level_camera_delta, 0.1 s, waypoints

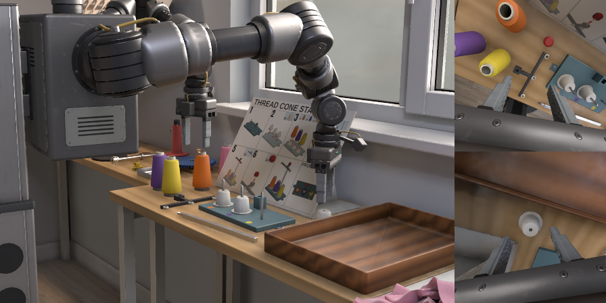R 239 401 1512, 0 100 0, -39 0 -92, 64. L -84 316 1754, 0 100 0, 79 0 -62, 60. Base. Camera 482, 0 19 98, 100 -1 0

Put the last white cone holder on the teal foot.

R500504500501499499500 L500500500500499500500 B500500500
